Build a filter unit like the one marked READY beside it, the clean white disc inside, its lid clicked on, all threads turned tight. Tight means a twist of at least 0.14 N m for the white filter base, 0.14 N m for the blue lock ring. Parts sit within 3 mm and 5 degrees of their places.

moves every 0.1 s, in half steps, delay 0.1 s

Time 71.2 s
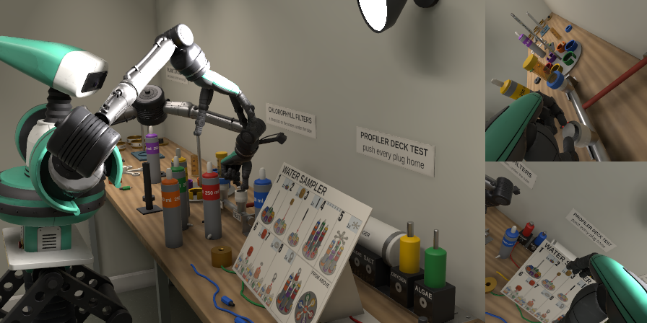C513 R487552580500600500591499541096t515488623i521606624m504606625r487607622l472604602e431542501 L492620686492600499542502409009t518471607i518437608m506457570r490459562l479460556e429554692

L501508502
L501504502
L500502500
hold
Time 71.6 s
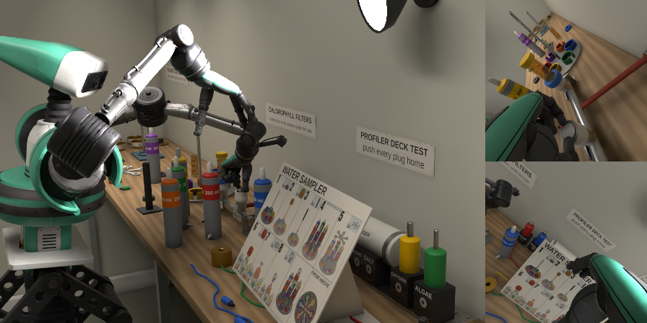C513 R487552580500600500591499541096t515488623i521606624m504606625r487607622l472604602e431542501 L492621686492600499542502409009t518471607i518437608m506457570r490459562l479460556e430555692

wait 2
Li500501500
Li500501500
Lt500501500i500499500
Lt500502500i500498500
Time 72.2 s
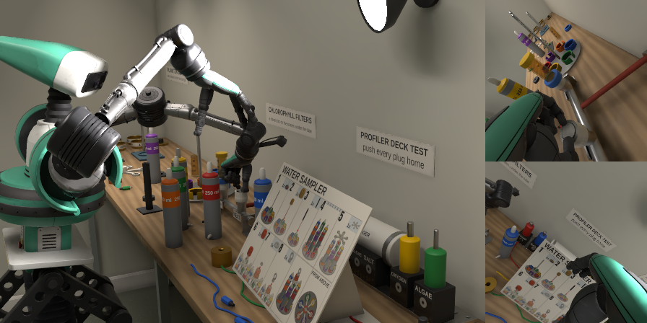C513 R487552580500600500591499541096t515488623i521606624m504606625r487607622l472604602e431542501 L492621686492600499542502409009t518471606i518437608m506457570r490459562l479460556e429555692

Lt500503501i500497500
Lt499505500i499494500m500500501r500500501l500500501
Lt499505500i499493500m500500503r500500502l500500502
Ll500501502
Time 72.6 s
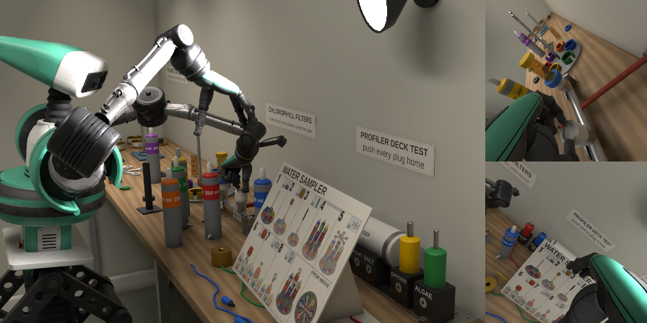C513 R487552580500600500591499541096t515488623i521606624m504606625r487607622l472604602e431542501 L492621686492600499542502409016t517475607i518433608m506457570r490459562l478460556e430555692

Lm500500503r500500502l501501502
Lr500500502l500500501
Ll500500501
Lr500501501l500500501
hold
L500498500
L500494500
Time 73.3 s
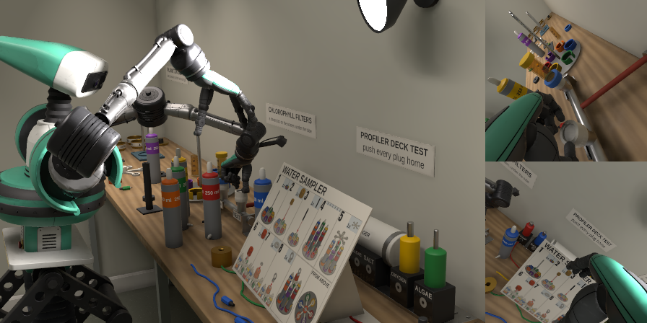C513 R487552580500600500591499541096t515488623i521606624m504606625r487607622l472604602e431542501 L492621686492600499542502409020t517478607i517429608m506457574r490460566l478461559e429555692

L500490500
L498480501
L497468500
L499464498
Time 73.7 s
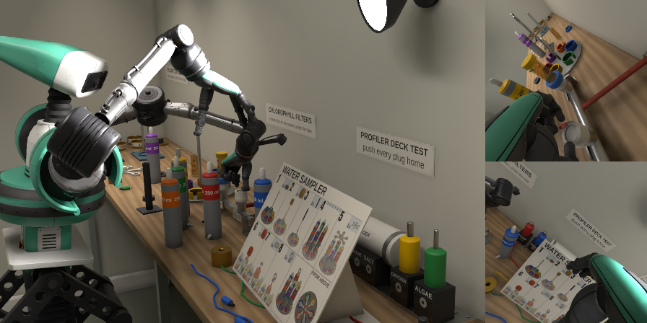C513 R487552580500600500591499541096t515488623i521606624m504606625r487607622l472604602e431542501 L492619686492600499542502409020t517478607i517429608m506457574r490460566l478461559e429554693

L500468500
L500478500
hold
hold
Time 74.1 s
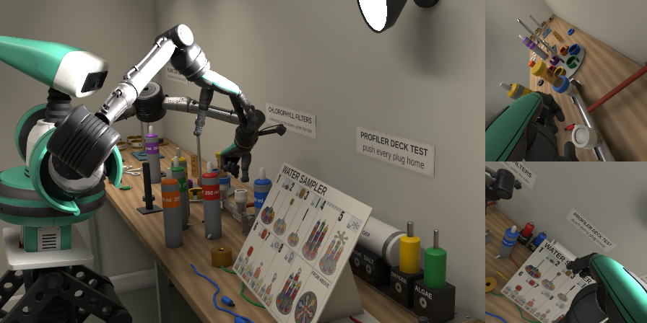C513 R487552580500600500591499541096t515488623i521606624m504606625r487607622l472604602e431542501 L492613686492600499542502409020t517478607i517429608m506457574r490460566l478461559e428551693

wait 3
Lt500502504i499496506m500500505
Lt501510513i500486514m499495522
Lt502523517i502473516m499473543
Lt499530512i504472509m500448545
